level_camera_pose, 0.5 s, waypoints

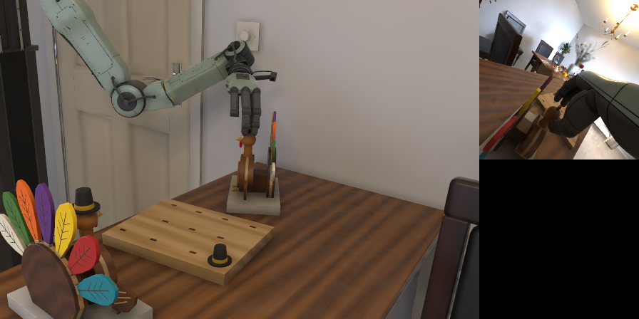R 34 295 1124, 1 92 -39, 6 -39 -92, 44, tips 19 24 149, 31 88 150, 8 88 150, -14 48 79. Camera 477, 1 32 95, 100 -4 0
R509574531501592461506461408044t500500500i500500500m500500500r500500500

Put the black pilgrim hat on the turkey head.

R508560520501592460522461411045m500501500
